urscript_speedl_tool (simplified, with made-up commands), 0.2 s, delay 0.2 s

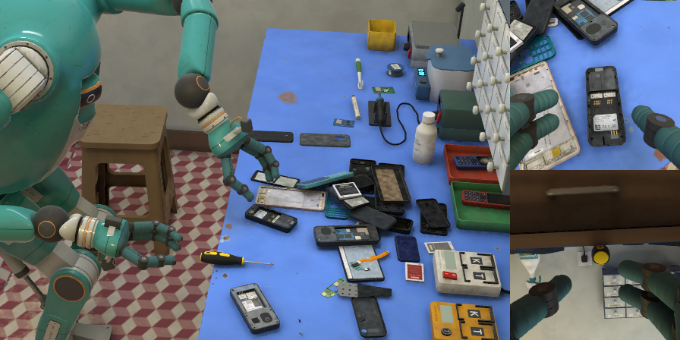R -141 997 1305, 98 17 -10, 10 0 100, 39, tips 0 -29 145, 12 28 146, -12 28 146. L 29 947 1470, 60 73 -34, -58 11 -80, 62, tips 0 40 145, 12 -39 146, -12 -39 146. Camera 1784, 1 53 85, 100 -2 0

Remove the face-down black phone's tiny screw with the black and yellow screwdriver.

right: speedl(in_tool([0.008, 0.007, 0.004, 0.01, -0.07, -0.01]), a=5)
right: rq_move(174)
right: set_thumb([0.000, 0.000, 0.000])
right: set_index([0.000, 0.000, 0.000])
right: set_middle([0.000, 0.000, 0.000])
left: speedl(in_tool([0.004, 0.010, 0.022, -0.01, 0.05, 0.07]), a=5)
left: rq_move(130)
left: set_thumb([0.000, 0.000, 0.000])
left: set_index([0.000, 0.000, 0.000])
left: set_middle([0.000, 0.000, 0.000])
